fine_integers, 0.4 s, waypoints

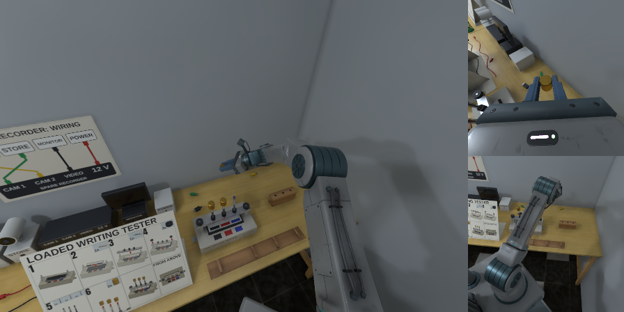R 597 478 969, -12 85 -51, 99 13 0, 24. Base. Camera 3 183 1571, 72 29 -63, 38 -93 0
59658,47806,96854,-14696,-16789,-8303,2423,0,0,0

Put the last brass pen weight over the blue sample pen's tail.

56145,44865,105012,-15374,-16350,-8579,1440,4,2,-3
